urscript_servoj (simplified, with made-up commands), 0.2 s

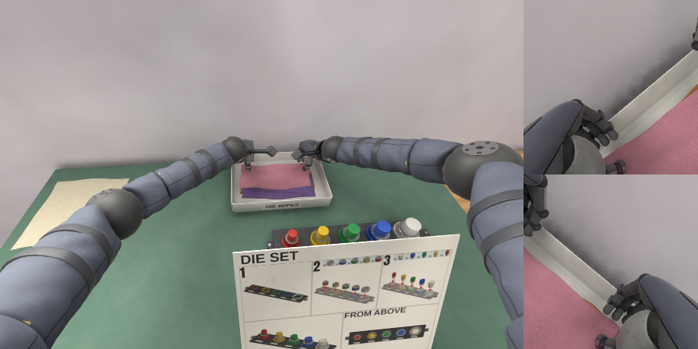R joints 81 24 -118 60 57 -21 59, 723 -148 58, 12 8 -99, 97 22 13, 26, tips 15 26 124, 21 68 125, 4 67 125, -13 68 122, -28 70 109. L joints 61 11 -74 55 27 -48 55, 723 44 61, 13 -5 -99, -99 6 -13, 26, tips 15 -27 124, 21 -67 125, 4 -68 125, -13 -68 122, -28 -70 110. Torso joints 802. Base. Head 0 48. Camera 129 0 662, 67 0 -74, 0 -100 0
right: servoj([1.4138, 0.4112, -2.0569, 1.0457, 0.9897, -0.3649, 1.0303])
right: rq_move(186)
right: set_thumb([0.015, 0.026, 0.124])
right: set_index([0.021, 0.068, 0.125])
right: set_middle([0.004, 0.067, 0.125])
right: set_ring([-0.013, 0.068, 0.122])
right: set_little([-0.028, 0.070, 0.109])
left: servoj([1.0591, 0.1881, -1.2924, 0.9591, 0.4726, -0.8362, 0.9653])
left: rq_move(186)
left: set_thumb([0.015, -0.027, 0.124])
left: set_index([0.021, -0.067, 0.125])
left: set_middle([0.004, -0.068, 0.125])
left: set_ring([-0.013, -0.068, 0.122])
left: set_little([-0.028, -0.070, 0.110])
set_torso([0.802])
set_base([0.000, 0.000, 0.0000])
set_head([-0.0003, 0.8392])

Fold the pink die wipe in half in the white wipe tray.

right: servoj([1.4195, 0.3745, -2.0783, 0.9751, 1.1071, -0.3411, 0.9356])
right: rq_move(179)
right: set_thumb([0.015, 0.024, 0.124])
right: set_middle([0.004, 0.069, 0.125])
right: set_ring([-0.013, 0.069, 0.122])
right: set_little([-0.028, 0.071, 0.109])
left: servoj([1.0741, 0.1647, -1.2861, 0.9003, 0.4969, -0.8132, 0.9308])
left: rq_move(179)
left: set_thumb([0.015, -0.025, 0.124])
left: set_index([0.021, -0.069, 0.125])
left: set_ring([-0.013, -0.069, 0.122])
left: set_little([-0.027, -0.071, 0.110])
set_base([0.000, 0.000, -0.0003])
